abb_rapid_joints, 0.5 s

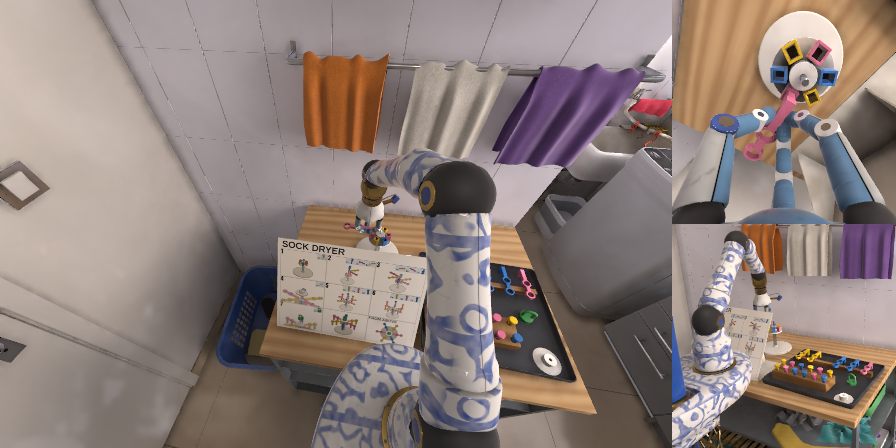R joints -8 40 12 87 -12 48 -158, 584 152 153, 9 1 -100, -99 -5 -9, 6, tips 0 -19 147, 5 4 146, -7 3 145. Torso joints 594. Base. Camera 18 164 797, 66 11 -74, 17 -99 0
MoveAbsJ [-8.3,40.3,12.2,87.4,-11.8,48.4,-158.2], vmax, fine, tool0;
g_MoveTo 5.8;
Set_thumb [0.0,-18.9,146.6];
Set_index [5.5,3.6,145.9];
Set_middle [-6.6,3.1,145.4];
Set_torso [594.2];
Set_base [0.0,0.0,0.0];

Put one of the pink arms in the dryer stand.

MoveAbsJ [-8.4,41.7,12.0,87.9,-12.3,46.6,-157.8], vmax, fine, tool0;
g_MoveTo 0.0;
Set_thumb [0.0,0.0,137.6];
Set_index [-5.7,-9.5,136.7];
Set_middle [3.6,-8.8,137.3];
